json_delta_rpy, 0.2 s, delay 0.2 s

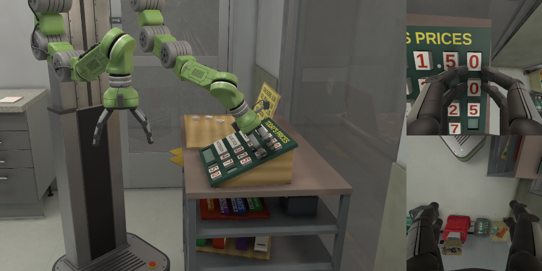R 494 -230 210, 0 0 -100, 61 80 0, 126, tips 18 -74 147, 18 74 147, -18 74 147, -18 -74 147. L 689 185 123, 36 44 -82, 78 -63 0, 22, tips 18 20 147, 18 -19 146, -18 -19 146, -18 20 147. Base. Camera 1356 -819 565, -65 69 -32, 73 69 1

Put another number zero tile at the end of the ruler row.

{"left": {"grip": 0.24, "thumb": {"thumb_x": 0.0, "thumb_y": 4.4, "thumb_z": 0.1}, "index": {"index_x": 0.0, "index_y": -4.8, "index_z": 0.0}, "middle": {"middle_x": 0.0, "middle_y": -6.3, "middle_z": 1.5}, "ring": {"ring_x": 0.0, "ring_y": 5.7, "ring_z": 0.6}}}
